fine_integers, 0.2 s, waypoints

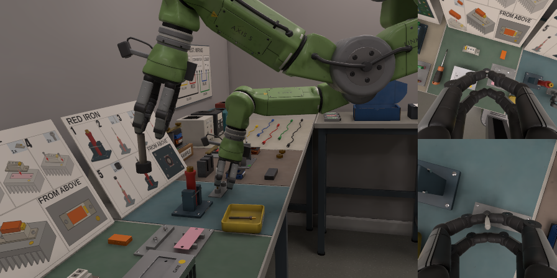R 516 -71 22, 26 7 -96, 27 -96 0, 0, tips 18 -8 130, 18 8 130, -18 5 128, -18 -5 129. L 523 311 270, 33 9 -94, 24 -97 0, 1, tips 18 7 147, 18 -9 147, -18 -5 145, -18 5 145. Base. Camera 211 882 382, 33 -92 -21, -95 -32 -6
51600,-7086,2185,-30487,-4266,-4200,48,1810,-815,12978,1842,833,13009,-1842,516,12840,-1842,-527,12874,52319,31119,26967,-30267,-3724,-5353,70,1840,722,14657,1842,-948,14654,-1842,-514,14524,-1842,537,14544,0,0,0

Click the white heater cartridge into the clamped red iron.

51572,-6986,4070,-30464,-4394,-4156,0,1826,733,11830,1842,-1593,11169,-1842,-1557,11293,-1842,1557,11237,52306,31110,26994,-30268,-3726,-5364,0,1841,-732,13963,1842,1261,13575,-1842,1320,13543,-1842,-1312,13553,11,8,2
